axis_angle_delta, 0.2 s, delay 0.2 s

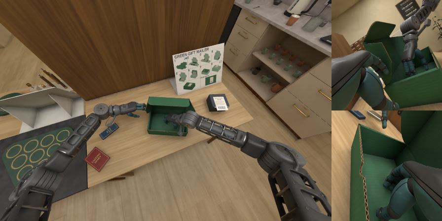R 524 -36 798, 0 0 -100, 63 78 0, 50, tips 15 14 125, 24 79 125, 6 79 125, -10 40 66. L 569 152 885, 15 -59 -80, -26 75 -60, 69, tips 15 -4 124, 22 -87 125, 6 -89 125, -10 -40 66. Base. Head 0 60. Camera 228 0 1505, 50 0 -87, 0 -100 0

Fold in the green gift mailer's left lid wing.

right position: -0.6 -0.4 -1.4; rotation: -0.43 0.79 -0.44 0.6; gripper: 5.3; thumb: 0.2 -0.1 0.0; index: 0.0 0.0 0.0; middle: 0.0 0.5 0.1; ring: 0.0 0.0 0.0
left position: 0.0 -3.5 0.4; rotation: -0.40 -0.67 -0.63 3.5; gripper: 7.0; thumb: 0.0 0.0 0.0; index: 0.3 -0.2 0.0; middle: 0.0 0.0 0.0; ring: 0.0 0.0 0.0
base: 0.0 0.0 0.0
head: -0.1 0.0
